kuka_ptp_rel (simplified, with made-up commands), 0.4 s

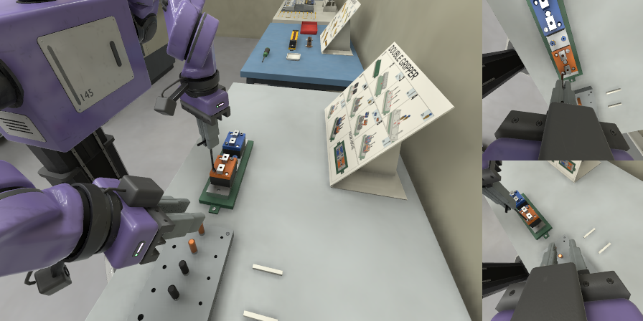R joints 151 95 32 126 -49 -67 -17, 450 -249 187, 33 63 -71, 88 -47 -1, 26. L joints 149 -11 45 99 -4 -63 136, 406 -47 167, 2 4 -100, 88 -47 0, 4. Torso joints 772. Base. Camera 580 -408 471, -20 71 -68, 96 27 0

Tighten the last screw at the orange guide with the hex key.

R: PTP_REL {A1 -0.01, A2 -0.56, A3 -0.24, A4 -0.29, A5 0.21, A6 0.47, A7 -0.32}
L: PTP_REL {A1 -0.67, A2 -0.42, A3 -0.47, A4 0.01, A5 -0.42, A6 0.96, A7 -0.36}
L: GRIP(0.0)
